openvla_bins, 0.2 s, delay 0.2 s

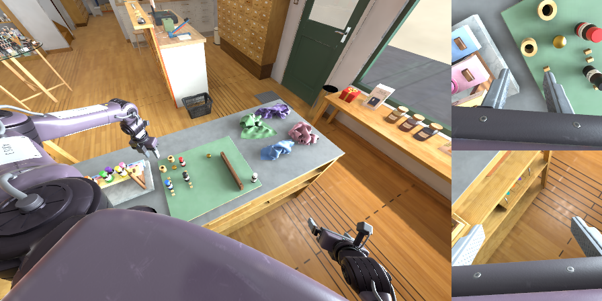R 369 283 542, 26 0 96, 91 32 -25, 110. L -376 25 773, 1 61 79, 100 6 -5, 42. Base. Camera 795, 0 -61 -79

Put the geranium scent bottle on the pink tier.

128 128 128 128 128 128 255 158 126 140 128 128 128 82 128 128 128
